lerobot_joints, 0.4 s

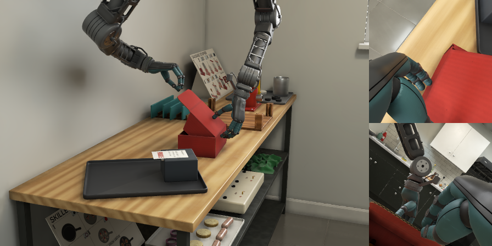R joints -35 21 -100 80 -110 -86 106, -142 35 244, 49 20 -85, 76 37 53, 0, tips 16 40 125, 21 51 123, 4 50 122, -12 52 120. L joints -19 47 -63 107 23 -42 53, 0 115 98, -71 -23 -67, -71 29 65, 76, tips 15 -1 125, 21 -92 125, 4 -92 125, -13 -93 122. Torso joints 746. Base. Camera 1115 -1362 589, -64 73 -25, 75 66 1
{"right_j1.pos": -34.9, "right_j2.pos": 21.3, "right_j3.pos": -100.4, "right_j4.pos": 80.5, "right_j5.pos": -109.8, "right_j6.pos": -86.4, "right_j7.pos": 106.3, "right_grip.pos": 0, "right_thumb_x.pos": 15.8, "right_thumb_y.pos": 39.7, "right_thumb_z.pos": 124.6, "right_index_x.pos": 21.3, "right_index_y.pos": 51.3, "right_index_z.pos": 123.5, "right_middle_x.pos": 4.4, "right_middle_y.pos": 49.9, "right_middle_z.pos": 121.7, "right_ring_x.pos": -12.5, "right_ring_y.pos": 52.5, "right_ring_z.pos": 119.8, "left_j1.pos": -19.1, "left_j2.pos": 47.2, "left_j3.pos": -63.3, "left_j4.pos": 107.1, "left_j5.pos": 22.8, "left_j6.pos": -41.5, "left_j7.pos": 53.4, "left_grip.pos": 79, "left_thumb_x.pos": 15.0, "left_thumb_y.pos": -1.2, "left_thumb_z.pos": 124.9, "left_index_x.pos": 20.7, "left_index_y.pos": -92.4, "left_index_z.pos": 125.2, "left_middle_x.pos": 3.9, "left_middle_y.pos": -92.3, "left_middle_z.pos": 125.1, "left_ring_x.pos": -12.7, "left_ring_y.pos": -92.8, "left_ring_z.pos": 121.8, "t1.pos": 746.2, "forward.pos": 0.0, "left.pos": 0.0, "turn_left.pos": 0.0}

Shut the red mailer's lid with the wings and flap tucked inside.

{"right_j1.pos": -34.7, "right_j2.pos": 21.3, "right_j3.pos": -100.3, "right_j4.pos": 80.5, "right_j5.pos": -109.6, "right_j6.pos": -86.2, "right_j7.pos": 106.5, "right_grip.pos": 0, "right_thumb_x.pos": 16.1, "right_thumb_y.pos": 41.0, "right_thumb_z.pos": 124.2, "right_index_x.pos": 21.1, "right_index_y.pos": 50.2, "right_index_z.pos": 122.9, "right_middle_x.pos": 4.3, "right_middle_y.pos": 49.9, "right_middle_z.pos": 121.3, "right_ring_x.pos": -12.4, "right_ring_y.pos": 52.9, "right_ring_z.pos": 120.3, "left_j1.pos": -19.2, "left_j2.pos": 47.1, "left_j3.pos": -63.3, "left_j4.pos": 107.1, "left_j5.pos": 22.5, "left_j6.pos": -41.4, "left_j7.pos": 53.5, "left_grip.pos": 79, "left_thumb_x.pos": 15.0, "left_thumb_y.pos": -1.2, "left_thumb_z.pos": 123.9, "left_index_x.pos": 20.7, "left_index_y.pos": -92.2, "left_index_z.pos": 125.2, "left_middle_x.pos": 3.7, "left_middle_y.pos": -92.1, "left_middle_z.pos": 124.8, "left_ring_x.pos": -12.6, "left_ring_y.pos": -93.0, "left_ring_z.pos": 121.8, "t1.pos": 746.1, "forward.pos": 0.0, "left.pos": 0.0, "turn_left.pos": 0.0}
